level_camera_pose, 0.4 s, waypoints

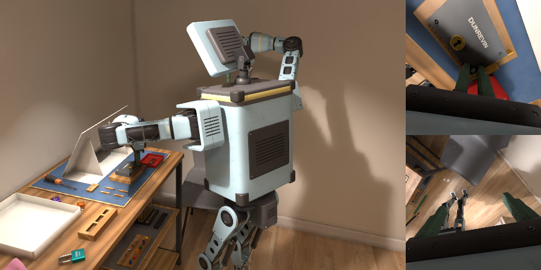R 209 469 1891, 0 100 0, 79 0 62, 110. L -309 812 1484, -1 100 1, -43 -1 90, 16. Base. Camera 1728, 1 40 92, 100 -3 0
R552617723500600500579500562110 L423703621499600501457499590016 B500500500

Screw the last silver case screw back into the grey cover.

L423703621498600500422498562016
